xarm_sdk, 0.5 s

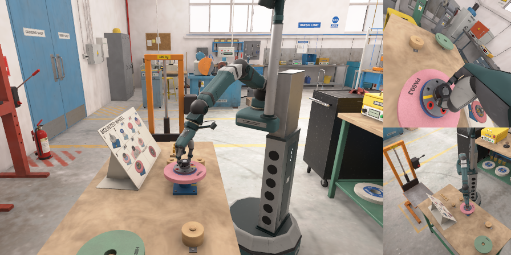R 53 743 124, -3 1 -100, 6 100 0, 21, tips 15 23 124, 14 73 125, 7 44 63. Base. Camera -555 1429 572, 61 -73 -31, -77 -64 0
arm.set_servo_cartesian([53.4, 743.5, 124.1, 179.8, -1.9, 176.7])
arm.set_gripper_position(183)
arm.move_thumb(15.3, 22.7, 124.2)
arm.move_index(14.0, 72.7, 124.9)
arm.move_middle(6.7, 44.1, 63.2)
base.move(0.0, 0.0, 0.0)

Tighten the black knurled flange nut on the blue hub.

arm.set_servo_cartesian([55.3, 741.3, 125.5, 179.5, -30.5, 144.1])
arm.set_gripper_position(47)
arm.move_thumb(18.2, 53.4, 114.1)
arm.move_index(19.5, 41.8, 114.3)
arm.move_middle(7.0, 44.1, 62.7)
